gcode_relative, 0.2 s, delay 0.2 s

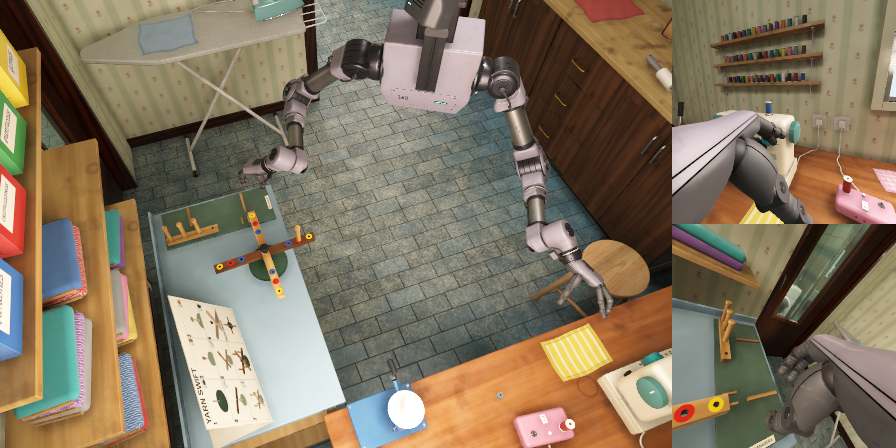R 293 -560 200, 4 -12 -99, -18 -98 12, 50, tips 15 15 125, 23 80 125, 5 79 125, -11 40 66, -27 37 60. L 589 559 294, 70 5 -71, -29 -89 -34, 96, tips 15 12 123, 26 -105 124, 5 -106 125, -16 -106 122, -40 -102 103. Base. Camera 1259 -16 1573, -53 -13 -84, -21 98 -1

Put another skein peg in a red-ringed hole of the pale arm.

T1 G91 G1 X-5.5 Y-29.1 Z-2.6 A0.7 B-0.1 C-5.0 S49.8
